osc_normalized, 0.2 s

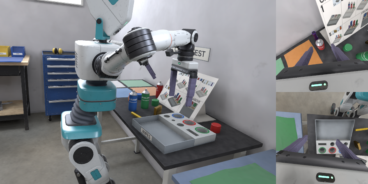R 338 -380 227, 0 0 -100, 0 100 0, 128. L 531 300 176, 55 -22 -80, -38 -92 -1, 82. Base. Camera -148 -1114 489, 35 89 -28, 94 -35 8

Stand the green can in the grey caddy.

[0.000, 0.000, 0.000, 0.000, 0.000, 0.000, -1.00, 0.034, 0.042, -0.028, -0.026, -0.011, 0.086, -0.28, 0.000, 0.000, 0.000]
